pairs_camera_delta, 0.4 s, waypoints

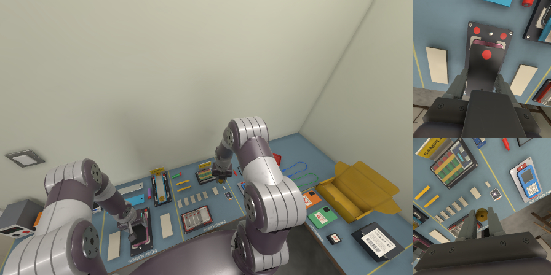R 76 228 801, 0 73 69, 100 5 -6, 26. L -338 436 733, -1 72 69, 94 -23 26, 64. Base. Camera 884, 0 -72 -69

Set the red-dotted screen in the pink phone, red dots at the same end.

R: position x=+0 y=+0 z=+0 grip=-6 | L: position x=+2 y=+13 z=+17 rotation rx=-0.1 ry=+0.4 rz=+0.3 grip=-6 | base forward=+0 left=+0 turn_left=+0.0
